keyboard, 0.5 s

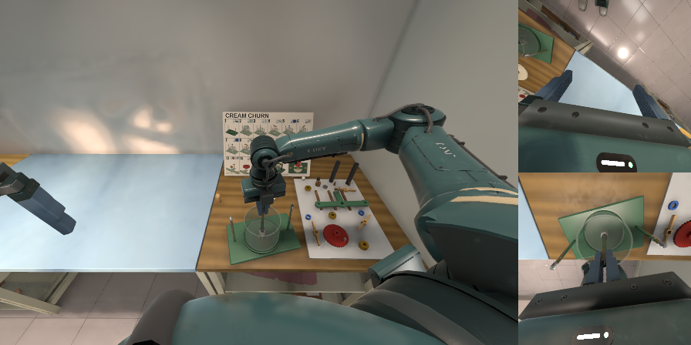R 11 428 319, 0 100 0, 97 0 24, 7. L -323 209 108, 0 100 0, -91 0 -42, 110. Base. Camera 1439, 0 66 75, 100 0 0

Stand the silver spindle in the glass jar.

R> f8 x7
